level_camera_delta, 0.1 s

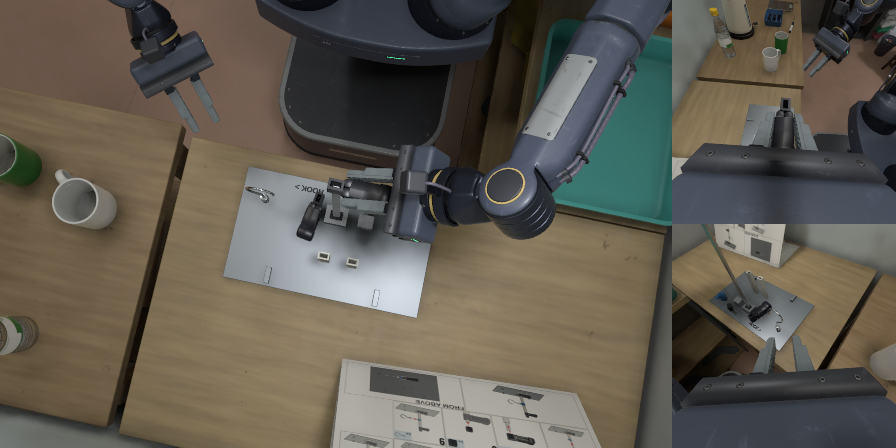R -212 916 281, 36 64 -68, -88 0 -47, 24. L 22 782 144, -77 62 17, 21 0 98, 27. Base. Camera 1104, 0 99 12, 100 0 0

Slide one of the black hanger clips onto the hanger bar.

L500507500500500500473 B500500500
